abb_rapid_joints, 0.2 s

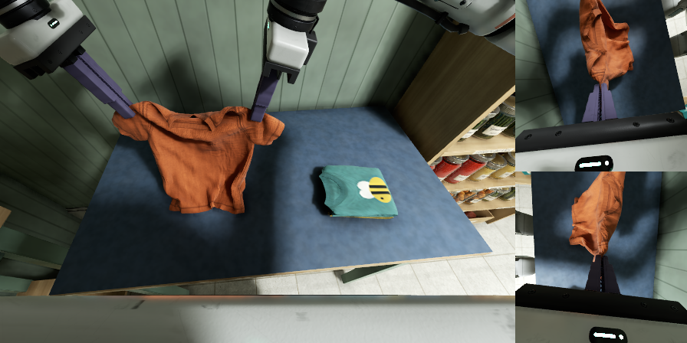R joints 99 21 -78 91 -81 89 -17, 471 1 223, 7 26 -96, 100 -4 6, 3. L joints 108 58 -91 94 -69 91 -55, 483 266 223, 6 -27 -96, -100 4 -7, 3. Torso joints 321. Base. Head 0 54. Camera 143 0 480, 58 0 -81, 0 -100 0
T_ROB_R: MoveAbsJ [98.6,21.2,-78.2,90.6,-80.6,89.1,-16.9], vmax, fine, tool0;
T_ROB_R: g_MoveTo 3.0;
T_ROB_L: MoveAbsJ [107.6,58.1,-91.1,93.6,-69.1,91.0,-55.0], vmax, fine, tool0;
T_ROB_L: g_MoveTo 3.1;
Set_torso [321.1];
Set_base [0.0,0.0,0.0];
Set_head [-0.1,54.4];

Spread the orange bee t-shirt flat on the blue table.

T_ROB_R: MoveAbsJ [101.2,21.6,-76.0,91.6,-77.8,91.4,-15.2], vmax, fine, tool0;
T_ROB_R: g_MoveTo 0.0;
T_ROB_L: MoveAbsJ [110.2,58.7,-89.1,93.9,-67.0,94.5,-53.9], vmax, fine, tool0;
T_ROB_L: g_MoveTo 0.0;
